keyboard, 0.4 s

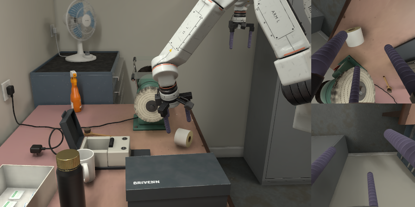R 459 268 1691, 0 100 0, -67 0 -74, 116. L 77 464 1068, 19 93 31, -48 36 -80, 92. Camera 605, 0 34 94, 100 0 0

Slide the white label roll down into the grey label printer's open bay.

L> d13 f27 w16 i2 q1 l1 x3
